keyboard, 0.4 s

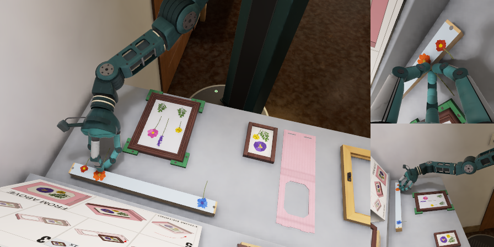R -226 677 307, -7 79 -61, 9 61 79, 4, tips 0 -13 153, 8 4 152, -8 5 152. Base. Camera 714, 0 84 55, 100 0 0

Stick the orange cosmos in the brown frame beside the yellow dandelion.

> r16 s1 x4 thumb 0 2 0 index -3 -1 -1
